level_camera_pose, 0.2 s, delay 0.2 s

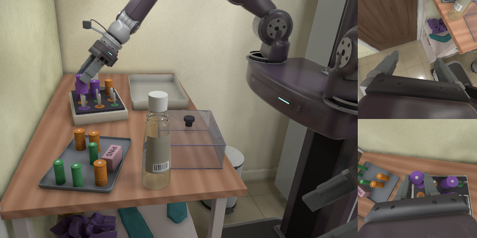R -285 288 880, -59 72 -36, -52 0 86, 34. L 224 309 322, -68 73 10, 26 11 96, 94. Camera 440, 2 43 90, 100 -5 0
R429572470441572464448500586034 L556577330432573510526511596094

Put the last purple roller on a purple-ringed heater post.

R428578470441572464448500586028 L556577331432573510526511596094
